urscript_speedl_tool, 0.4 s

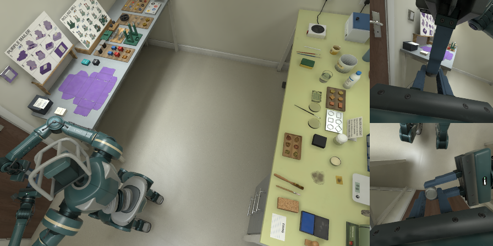R -984 1183 323, -1 100 0, -5 0 -100, 27. L -984 1209 322, -5 6 100, 100 0 5, 24. Base. Camera 2184, -7 88 47, 100 8 0

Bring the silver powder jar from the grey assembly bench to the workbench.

speedl(in_tool([0.000, 0.000, 0.000, 0.00, 0.00, 0.00]), a=5) # right
rq_move(214) # right
speedl(in_tool([0.000, 0.000, 0.000, 0.00, 0.00, 0.00]), a=5) # left
rq_move(255) # left
set_base([0.049, -0.110, -0.375])
